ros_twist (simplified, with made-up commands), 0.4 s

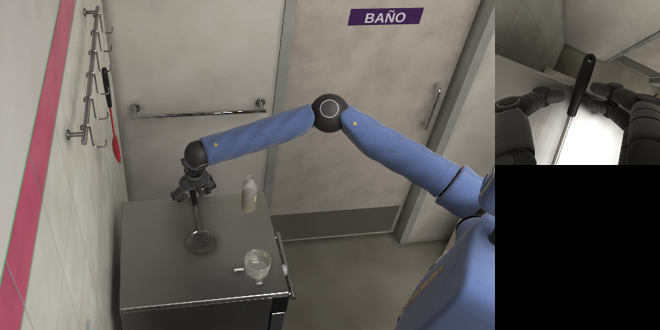R 1027 -21 22, 26 -24 -93, -44 -89 11, 36, tips 0 -30 159, 15 29 161, -15 29 160. Camera 118 1038 1473, 39 -62 -68, -81 -58 6

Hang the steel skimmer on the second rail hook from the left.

twist: {linear: {x: 0.001, y: 0.000, z: -0.023}, angular: {x: 0.00, y: 0.00, z: 0.00}}
gripper: {position: 0.036}
thumb: {thumb_x: 0.000, thumb_y: 0.000, thumb_z: 0.000}
index: {index_x: 0.000, index_y: 0.000, index_z: 0.000}
middle: {middle_x: 0.000, middle_y: 0.000, middle_z: 0.000}
